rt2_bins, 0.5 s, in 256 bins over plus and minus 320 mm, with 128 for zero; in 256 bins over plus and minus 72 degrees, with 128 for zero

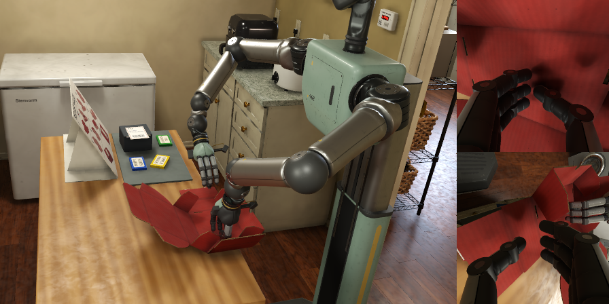R 406 -205 927, -3 75 -66, 13 66 74, 18, tips 0 -19 145, 23 17 147, 0 18 147, -23 17 147. L 428 21 882, 1 -37 -93, -1 93 -37, 2, tips 0 10 143, 23 -10 147, 0 -10 146, -23 -10 146. Base. Camera 893 1242 1821, -32 -84 -45, -95 31 9

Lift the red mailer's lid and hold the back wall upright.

0 150 118 132 128 187 91 131 128 121 128 128 135 128 128 135 128 128 135 128 128 128 128 128 128 128 200 128 128 128 128 128 128 128 128 128 128 128 128 128 128 128
